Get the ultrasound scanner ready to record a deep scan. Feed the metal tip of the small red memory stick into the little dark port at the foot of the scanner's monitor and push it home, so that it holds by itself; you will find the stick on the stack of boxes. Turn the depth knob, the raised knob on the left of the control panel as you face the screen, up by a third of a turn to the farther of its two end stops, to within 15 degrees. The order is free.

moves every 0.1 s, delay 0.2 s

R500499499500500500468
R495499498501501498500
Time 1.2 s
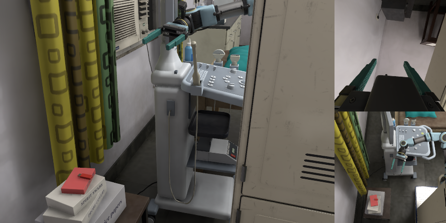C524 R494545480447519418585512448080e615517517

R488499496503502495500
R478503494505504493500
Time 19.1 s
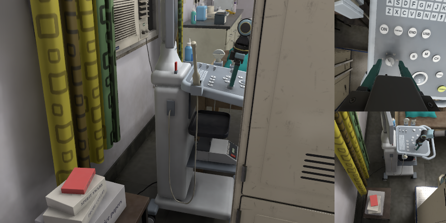C524 R576607555482598505525500597050e658516505

hold
hold
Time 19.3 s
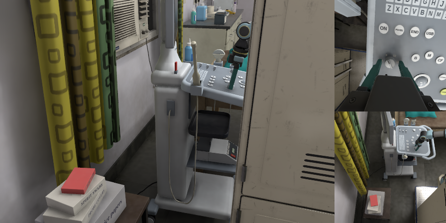C524 R575609555483598505525500597050e657516506

R500499500500500500477
hold
hold
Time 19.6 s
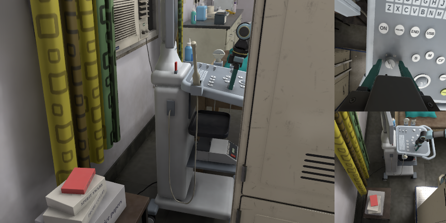C524 R575609555483598505525499597050e657516506

hold
hold
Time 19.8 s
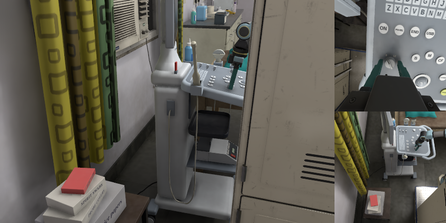C524 R575609555483598505525500597038e657516506

hold
R501499500499508500494
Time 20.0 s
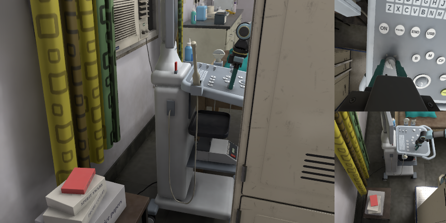C524 R575609555483598505525500597031e657516506

R501499500497520501500
R500499500495533502500e491488494
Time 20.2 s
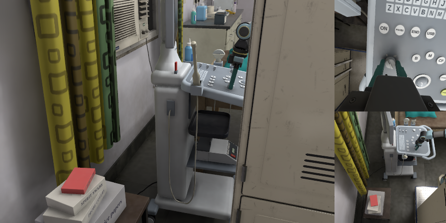C524 R575609555483598505527500596031e657516506

R500499500493544502500
R501499500492549502500
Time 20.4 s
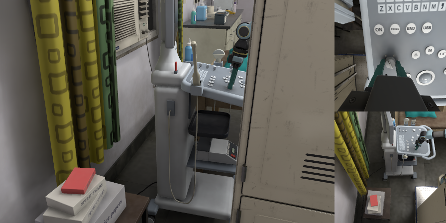C524 R575609555483598505544503590031e656514505

R501499500492551502500e481481490
R501499501492551502500
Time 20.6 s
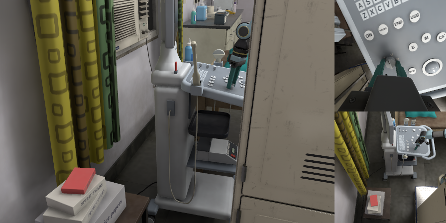C524 R575609555483598504572509569031e653511503

R501499501492551502500
R501499501492550502500e479484490
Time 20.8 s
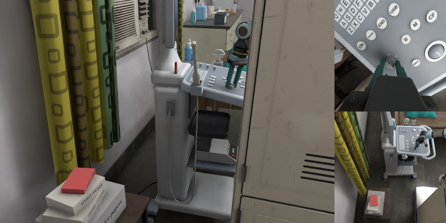C524 R575609555483598504592514536031e649507501

R501499501492551502500
R501499501493546502500
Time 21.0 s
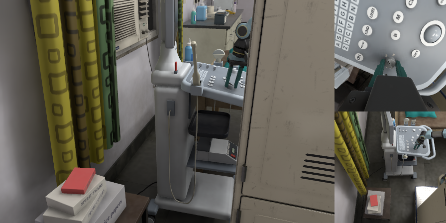C524 R575609555483598504598517499031e644503499

R501499501494538501500e484491493
R501499501496528500500
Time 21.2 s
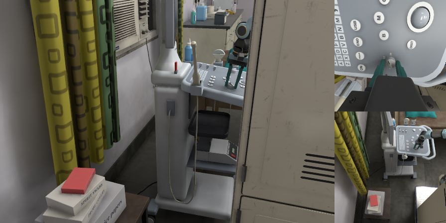C524 R575609555482598504591518462031e640500497

R501499501497520500500
R501499501498512500500
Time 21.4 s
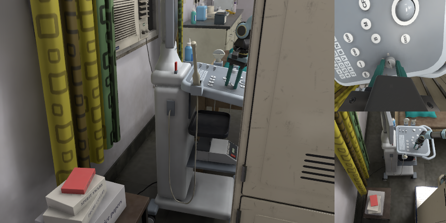C524 R575609555482598504578517439031e637498495

hold
R500499500500500500500
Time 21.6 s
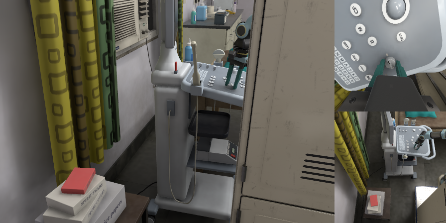C524 R575609555482598505569516429031e635497494

hold
hold
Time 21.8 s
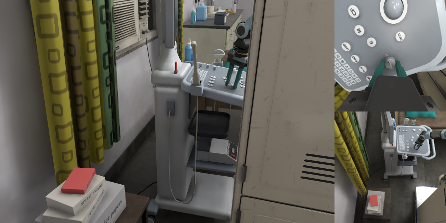C524 R575609555482598504568515428031e634497494

hold
hold
R500499500500500500521
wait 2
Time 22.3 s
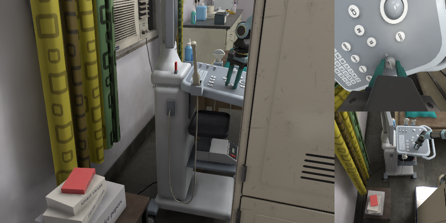C524 R575609555482598504568515428031e634497494

hold
hold
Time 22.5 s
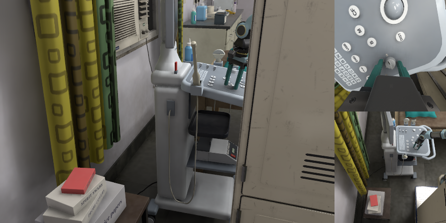C524 R575609555482598504568515428046e634497494

R501493499
R503483498
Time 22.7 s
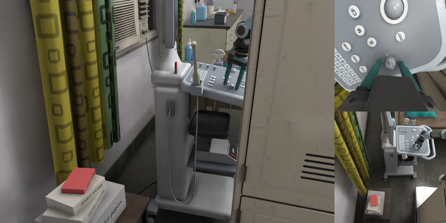C524 R575609555482598504568515428052e634497494

R506470498
R508460497
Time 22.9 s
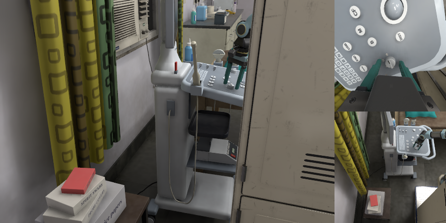C524 R575607555482598504568515428052e634497494

R507458497e503487477
R506461498e503490480
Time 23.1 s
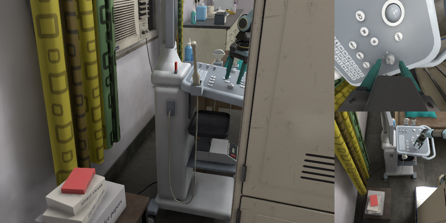C524 R577600555482598505568515428052e635494490

R506469498
R504476498
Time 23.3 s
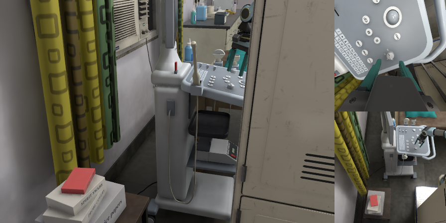C524 R578591554482598505568516428052e635491484

R502486499
R501494500
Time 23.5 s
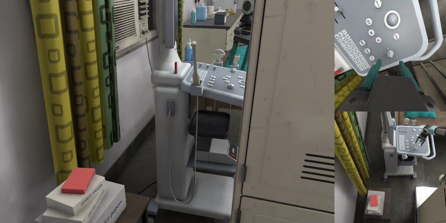C524 R580585554482598505568516428052e636489481

hold
hold
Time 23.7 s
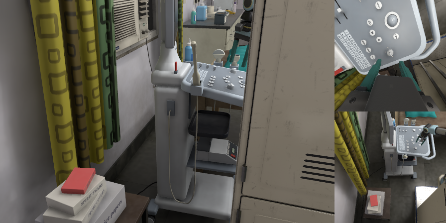C524 R580582554482598504568515428052e635488479

hold
hold
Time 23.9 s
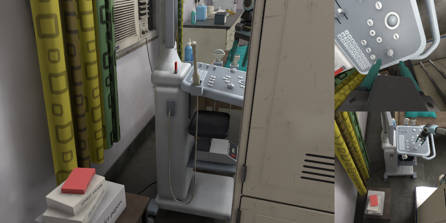C524 R580582554482598504568515428052e635488479

hold
hold
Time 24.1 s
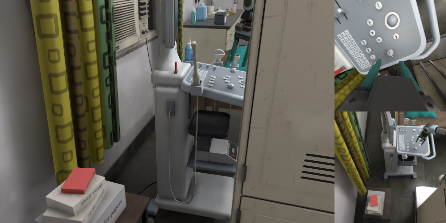C524 R580582554482598504568515428052e635488479

hold
hold
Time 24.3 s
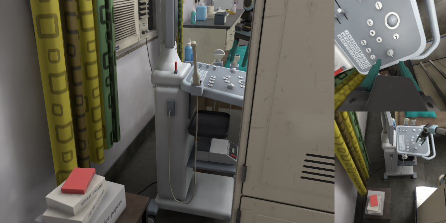C524 R580582554482598504568515428052e635488479

hold
hold
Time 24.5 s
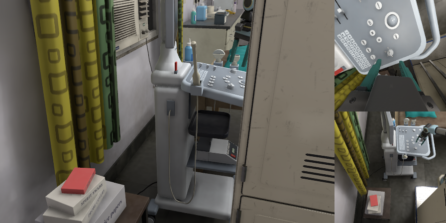C524 R580582554482598504568515428052e635488479

done
